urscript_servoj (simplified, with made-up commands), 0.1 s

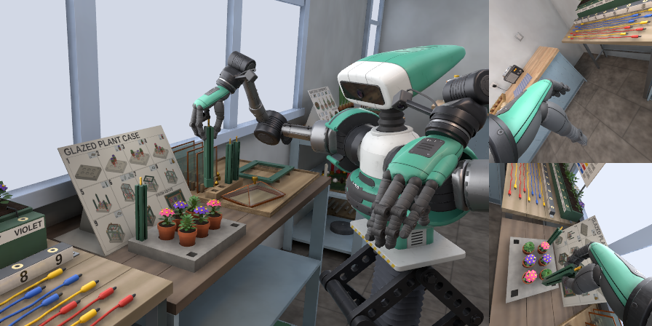R joints 90 50 -42 108 74 -103 33, 501 -196 292, -2 -1 -100, 97 25 -2, 17, tips 15 30 124, 23 62 125, 6 62 125, -10 42 56, -22 42 51. L joints 80 129 -37 123 104 -81 29, 300 484 302, 0 1 -100, -91 -42 0, 96, tips 15 12 123, 21 -106 124, 4 -106 125, -13 -107 122, -28 -104 102. Torso joints 220. Base. Camera 648 1028 550, -20 -94 -26, -98 19 5
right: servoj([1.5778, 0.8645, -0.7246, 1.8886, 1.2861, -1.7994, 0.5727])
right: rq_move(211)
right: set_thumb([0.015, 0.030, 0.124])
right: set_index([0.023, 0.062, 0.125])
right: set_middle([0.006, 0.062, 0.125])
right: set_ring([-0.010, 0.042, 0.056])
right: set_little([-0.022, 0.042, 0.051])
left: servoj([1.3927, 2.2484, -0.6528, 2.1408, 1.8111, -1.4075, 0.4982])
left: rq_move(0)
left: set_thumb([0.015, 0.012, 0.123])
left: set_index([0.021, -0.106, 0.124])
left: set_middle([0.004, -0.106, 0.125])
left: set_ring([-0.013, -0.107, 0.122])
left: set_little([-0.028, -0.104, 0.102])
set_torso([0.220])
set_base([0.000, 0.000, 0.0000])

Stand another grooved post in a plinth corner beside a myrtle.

right: servoj([1.6118, 0.7148, -0.7658, 1.7981, 1.2768, -1.7585, 0.4807])
right: rq_move(251)
right: set_thumb([0.016, 0.046, 0.120])
right: set_index([0.022, 0.054, 0.123])
right: set_middle([0.005, 0.054, 0.122])
right: set_ring([-0.010, 0.043, 0.056])
left: servoj([1.3929, 2.2483, -0.6538, 2.1406, 1.8114, -1.4071, 0.4979])
